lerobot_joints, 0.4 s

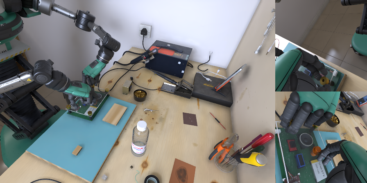R joints 49 24 -43 94 49 -71 -8, 548 -29 61, 1 -1 -100, 63 78 0, 47, tips 15 17 124, 24 79 125, 6 78 125, -10 41 65, -22 40 58. L joints 70 33 -65 76 102 -85 -82, 503 94 63, 1 -1 -100, 47 88 -1, 16, tips 16 -31 124, 24 -63 125, 6 -61 125, -9 -40 58, -22 -40 51. Torso joints 218. Base. Camera 926 -399 558, -27 72 -64, 91 41 7
{"right_j1.pos": 49.0, "right_j2.pos": 24.3, "right_j3.pos": -43.5, "right_j4.pos": 94.2, "right_j5.pos": 49.2, "right_j6.pos": -70.8, "right_j7.pos": -8.1, "right_grip.pos": 49, "right_thumb_x.pos": 14.9, "right_thumb_y.pos": 16.6, "right_thumb_z.pos": 124.3, "right_index_x.pos": 24.1, "right_index_y.pos": 78.5, "right_index_z.pos": 125.1, "right_middle_x.pos": 6.3, "right_middle_y.pos": 78.2, "right_middle_z.pos": 125.0, "right_ring_x.pos": -9.6, "right_ring_y.pos": 40.8, "right_ring_z.pos": 64.7, "right_little_x.pos": -21.7, "right_little_y.pos": 39.8, "right_little_z.pos": 57.9, "left_j1.pos": 70.1, "left_j2.pos": 33.3, "left_j3.pos": -65.0, "left_j4.pos": 76.3, "left_j5.pos": 101.8, "left_j6.pos": -85.2, "left_j7.pos": -82.1, "left_grip.pos": 17, "left_thumb_x.pos": 16.2, "left_thumb_y.pos": -30.8, "left_thumb_z.pos": 124.3, "left_index_x.pos": 23.9, "left_index_y.pos": -63.4, "left_index_z.pos": 125.0, "left_middle_x.pos": 5.6, "left_middle_y.pos": -61.0, "left_middle_z.pos": 124.7, "left_ring_x.pos": -9.1, "left_ring_y.pos": -40.5, "left_ring_z.pos": 57.7, "left_little_x.pos": -21.8, "left_little_y.pos": -40.1, "left_little_z.pos": 51.5, "t1.pos": 217.8, "forward.pos": 0.0, "left.pos": 0.0, "turn_left.pos": 0.0}

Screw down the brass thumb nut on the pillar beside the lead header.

{"right_j1.pos": 48.3, "right_j2.pos": 24.5, "right_j3.pos": -43.6, "right_j4.pos": 93.7, "right_j5.pos": 49.1, "right_j6.pos": -70.0, "right_j7.pos": -8.6, "right_grip.pos": 50, "right_thumb_x.pos": 14.7, "right_thumb_y.pos": 15.2, "right_thumb_z.pos": 124.7, "right_index_x.pos": 24.0, "right_index_y.pos": 78.6, "right_index_z.pos": 125.2, "right_middle_x.pos": 6.3, "right_middle_y.pos": 77.8, "right_middle_z.pos": 125.0, "right_ring_x.pos": -9.6, "right_ring_y.pos": 40.8, "right_ring_z.pos": 64.8, "right_little_x.pos": -21.3, "right_little_y.pos": 39.8, "right_little_z.pos": 57.1, "left_j1.pos": 65.0, "left_j2.pos": 45.6, "left_j3.pos": -64.9, "left_j4.pos": 95.6, "left_j5.pos": 89.9, "left_j6.pos": -61.8, "left_j7.pos": -40.5, "left_grip.pos": 20, "left_thumb_x.pos": 15.3, "left_thumb_y.pos": -30.1, "left_thumb_z.pos": 124.3, "left_index_x.pos": 23.9, "left_index_y.pos": -64.4, "left_index_z.pos": 125.0, "left_middle_x.pos": 5.6, "left_middle_y.pos": -64.0, "left_middle_z.pos": 124.7, "left_ring_x.pos": -9.8, "left_ring_y.pos": -39.3, "left_ring_z.pos": 63.2, "left_little_x.pos": -21.2, "left_little_y.pos": -39.2, "left_little_z.pos": 57.8, "t1.pos": 217.6, "forward.pos": 0.0, "left.pos": 0.0, "turn_left.pos": 0.0}
